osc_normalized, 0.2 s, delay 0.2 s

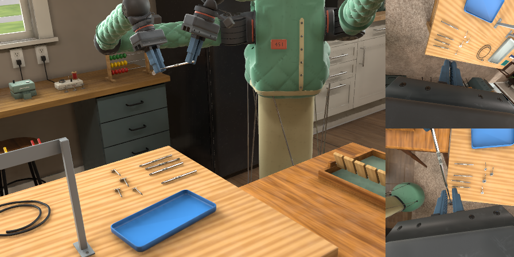R 693 -437 1097, 26 35 -90, 86 -51 5, 13. L 752 -324 1136, 21 -33 -92, 75 -54 37, 5. Camera 2005 -106 1402, -92 -17 -36, -15 99 -6

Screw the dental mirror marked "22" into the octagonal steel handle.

[-0.006, -0.005, -0.004, -0.213, -0.382, -0.119, 0.77, 0.008, -0.007, -0.003, 0.154, 0.270, 0.094, 1.00]
